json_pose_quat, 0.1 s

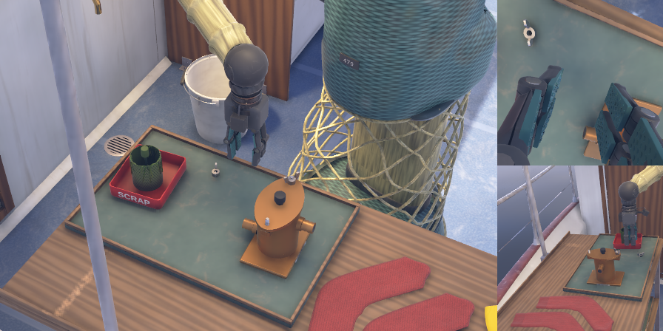R 657 54 1000, 0 1 -100, -31 95 1, 45. Camera 1635 905 2259, -53 -46 -71, -66 75 1
{"arm": {"position": [0.657, 0.054, 1.000], "rotation": [0.000, -0.157, 0.988, 0.007], "gripper": 0.045}}

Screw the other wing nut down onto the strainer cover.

{"arm": {"position": [0.657, 0.030, 0.982], "rotation": [0.001, -0.367, 0.930, 0.003]}}
